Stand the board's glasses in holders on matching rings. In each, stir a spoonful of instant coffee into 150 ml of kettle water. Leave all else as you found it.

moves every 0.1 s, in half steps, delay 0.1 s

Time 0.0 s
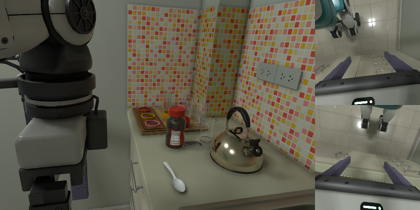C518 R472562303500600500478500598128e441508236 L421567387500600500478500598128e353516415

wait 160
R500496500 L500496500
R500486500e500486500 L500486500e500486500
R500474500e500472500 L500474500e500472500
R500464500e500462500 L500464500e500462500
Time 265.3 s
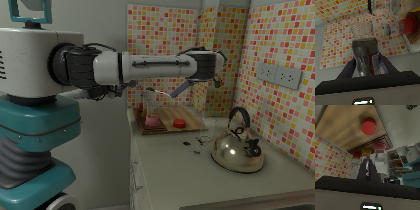C518 R522566492439571534451500413009e530516401 L464552527541493591496599509076e370575498

R498476507481498466500e489448523 L487520499490500478500e486514490
R492466512480494463500 L487522499488500474500
R490462514479494461500 L487524499488500474500
R487462516479494461500 L489524498488500474500
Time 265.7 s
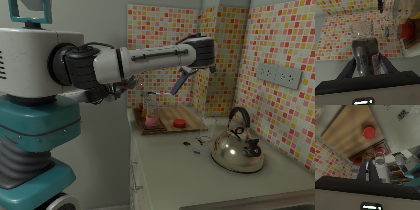C518 R521562493459588524452501412009e528506405 L461557527540493591512599502076e367578495

R481464518480492463500 L490524495488500474500
R478466521482490462500 L492524495488500473500
R478468521485488461500 L493524494488500473500e493512486
R478470521490484461500 L495524493488500474500e493510488
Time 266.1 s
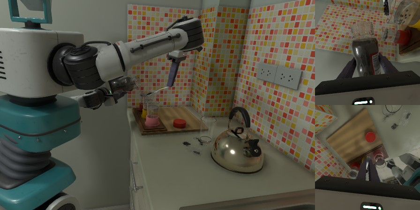C518 R518554497486599508458501409009e520495417 L459562526539493592532594493076e364582491

R478472521494480462500 L495522493488500474500e494512483
R475472520498476460500 L495522493488500474500e496512482
R473474519501474461500 L497520493488500474500
R470478517501472463500 L499520492488500473500
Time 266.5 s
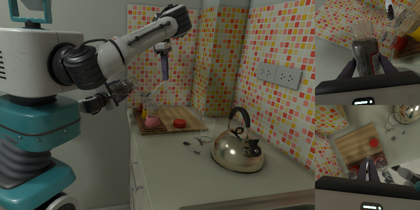C518 R513547502517599503473508404009e512486425 L458568525537494593551585485076e363585488

R470480516501470461500 L501520491488500473500
R466482513501470461500 L501518491488500474500
R463484510502472461500 L501516491488500474500
R462488508503472463500 L503516490488500474500e503506486
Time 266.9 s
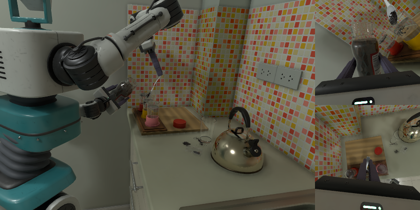C518 R507543505541591509495513401009e505479429 L458572523536495593565573479076e363587483

R462492506501472463500 L505516490488500473500e504504488
R461494504499472462500 L507514489488500473500
R458496501501472461500 L505514490488500474500
R459502498501472463500e453478517 L504512488488500474500
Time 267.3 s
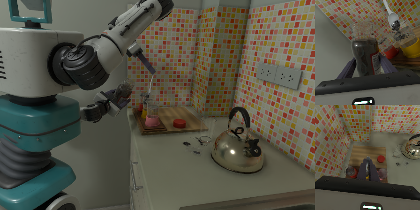C518 R497541507564573524524511403009e496473432 L459576521535496594580553472076e364589479

R463504497500474466500 L506510487488500474500
R471504496500480472500 L508508488489500476500
R480504497501486480500 L507506491490502480500
R489504498500492489500 L504502494493502488500
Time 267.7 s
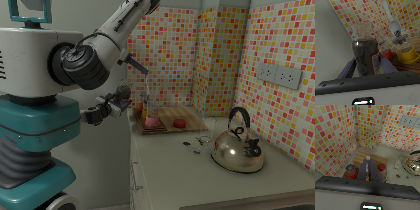C518 R489541507575554538544503410009e487469436 L460579518534497594589533469076e365590475

R495502498500496494500 L503500497497500493500
hold
hold
hold
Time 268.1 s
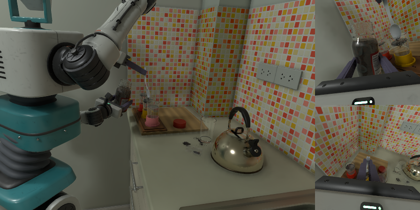C518 R487542506577549542548500412009e485469437 L461579517534498594591526467076e366591474

hold
hold
hold
hold
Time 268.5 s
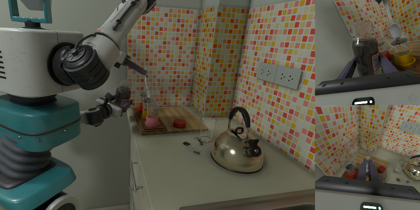C518 R487542506577549542548500412009e485469437 L461579517535498594591526467076e366591474

hold
L500498500499500498500
hold
hold
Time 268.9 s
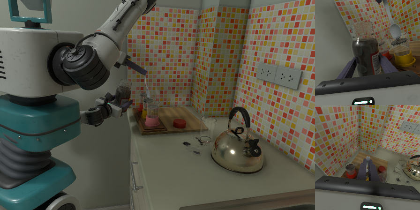C518 R487542506577549542548500412009e485469437 L461579517535498594591526467076e366591474

hold
R505494502496500506500
R514488508492500514500
R529480515488500526500
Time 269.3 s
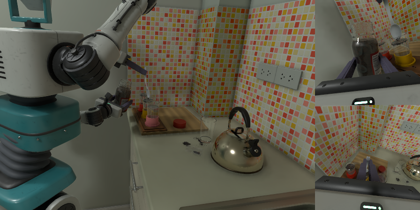C518 R488541506576551541548500412009e486469436 L461579517535498594591525467076e366591474

R539476520484500536500
R549478518483502545500 L500498500501500502500
R557482511487504552500 L498498501
R559492499497508555500 L497496503502500506500e500498511
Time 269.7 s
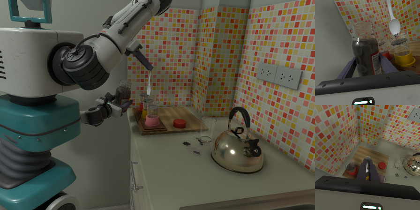C518 R496537510560573533546502411009e498471428 L461579517535498594591526467076e366591474

R557502487503514554500 L496494506507500512500e499496513
R556512477507520553500 L495490508510500520500
R552520472507522553500 L493488509512500526500
R549526471508524555500 L492486512513500529500
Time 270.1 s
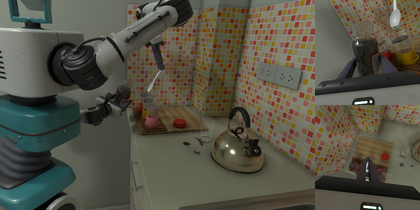C518 R509537508527592529532520407009e513480417 L460578519535497594588536468076e365590476

R545530471505526554500 L492484514514500531500e495490526
R538534471501524555500 L494480513516500532500
R533536473499524554500 L494478513516500532500
R528538472495524555500 L496476512514498531500
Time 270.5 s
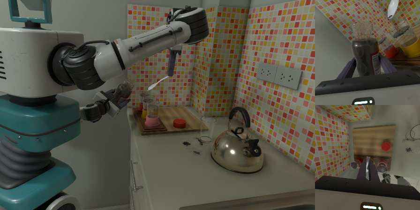C518 R519543502492595530503531405009e523492407 L458575521536496593576559473076e363588481

R521540471493524556500 L495474510514498531500
R517542472491522555500 L497474510514500531500e499486526
R512540474488520554500 L500472511516500530500e500482530
R506534476488518547500 L503472509516500532500
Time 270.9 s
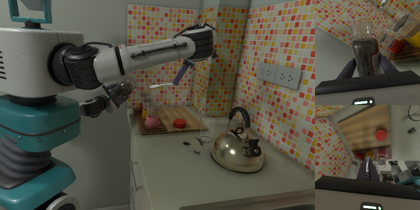C518 R524552495458585530474521406009e527503405 L458570524537495593559579481076e363586485

R501528480489514540500 L505470507514500533500
R499518485492510529500 L505468507514500531500
R499512492496506517500 L505468507516500530500
R499506496498502507500 L508468505516500530500e512480526
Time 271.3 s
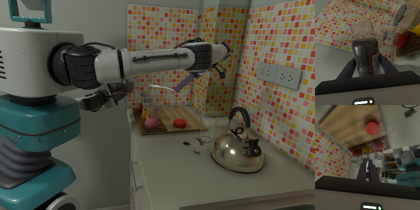C518 R525558491436571530460502408009e528512407 L459563526538494592536593491076e364583490

L512466504514500531500e516478526
L514466503514500531500e518478521
L513466501514500531500e518478519
L515470501512500527500
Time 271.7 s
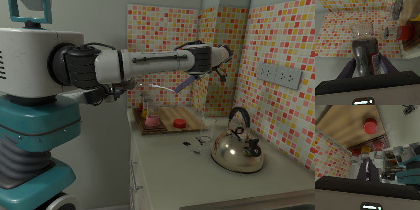C518 R525559491434569530459500409009e528513407 L461556527540493591512599502076e367578495

L513474501511500524500
L509482501508500516500
L506488500505500509500
hold
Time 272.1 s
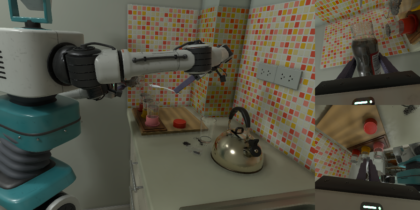C518 R525559491434569530459500409009e528513408 L464551527541493591494599510076e370574498

hold
hold
R493498503 L500498500500500500500
R481498507
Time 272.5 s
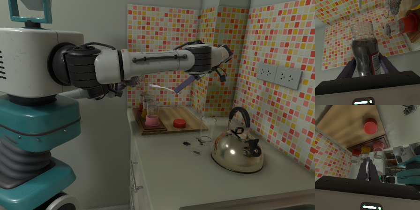C518 R525559491434569530459501409009e528513408 L464551527541493591492599512076e371574498

R467494514497500499500
R456492521
R443490525499500498500
R434488529e497482499
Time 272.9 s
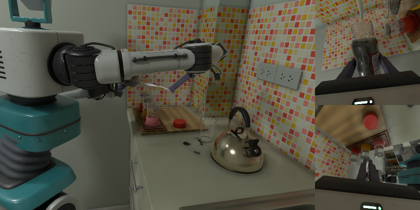C518 R518558494435570529459500409009e528512407 L464551527541493591492599512076e371574498

R430490530499500498500
R432492530499500496500
R438496527499500496500
R443502525
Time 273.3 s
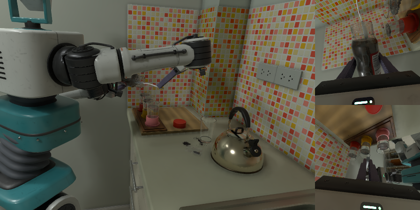C518 R503556500436572528459500409009e527508408 L464551527541493591492599511076e371574498

R449504523499500498500
R455504521
R459502517
R465502515
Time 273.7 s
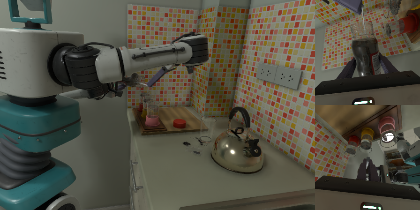C518 R493557505438573528459500409009e526507412 L464551527541493591492599511076e371574498

R471500513501500502500
R474500512500500504500
R480500510500500511500
R488498507499498515500
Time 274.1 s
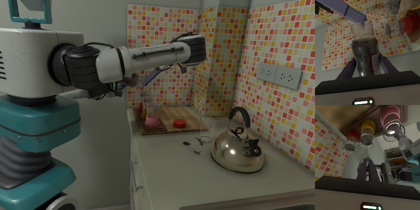C518 R485557509437572528459499409009e525507415 L464551527541493591492599512076e371574498

R496498501499498520500
R500498500498498524500
R504498499500498523500
R509500497503500518500
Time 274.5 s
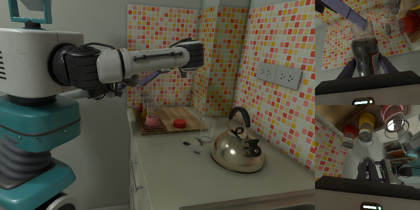C518 R483557509426562526461492408009e525512417 L464551527541493591492599511076e371574498

R518502491509502507500
R525504486516504496500
R532504484521506488500
R538506482522506483500
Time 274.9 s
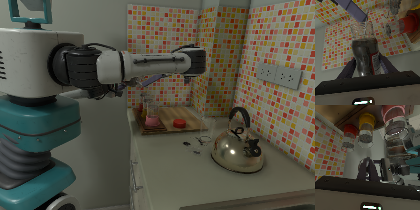C518 R487557508423556531460496408009e527516413 L464551527541493591492599511076e371574498

R542506480516504486500
R542506480505502490500
R544506479494500496500
R545506479487498499500
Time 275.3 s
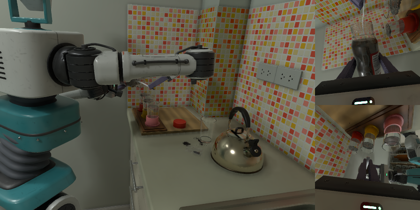C518 R496558504430559540458510410009e530516403 L464551527541493591492599512076e371574498

R547506478485498501500
R549506477488498502500
R547506476493498503500
R540504481496500500500
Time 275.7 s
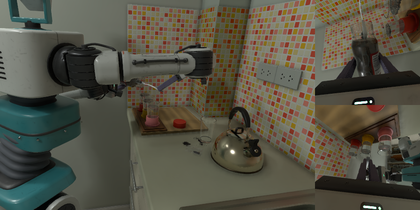C518 R507560499429562533459501409009e529515406 L464551527541493591492599511076e371574498

R529502487
R518502491
R507502495
hold
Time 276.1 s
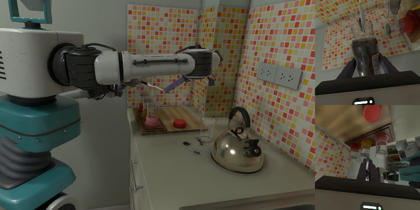C518 R514561496429563532459500409009e529516406 L464551527541493591492599512076e371574498

hold
hold
hold
hold
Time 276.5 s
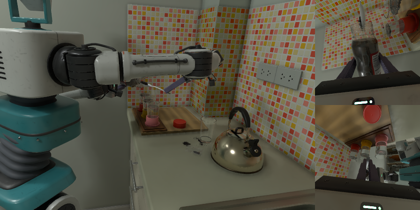C518 R514561496429563532459500409009e529516406 L464551527541493591492599512076e371574498

hold
hold
hold
hold
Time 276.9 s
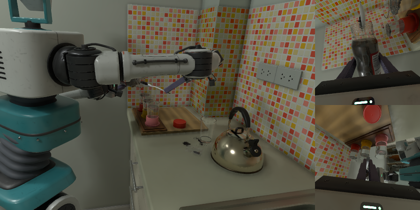C518 R514561496429563532459500409009e529516406 L464551527541493591492599512076e371574498

hold
hold
hold
hold
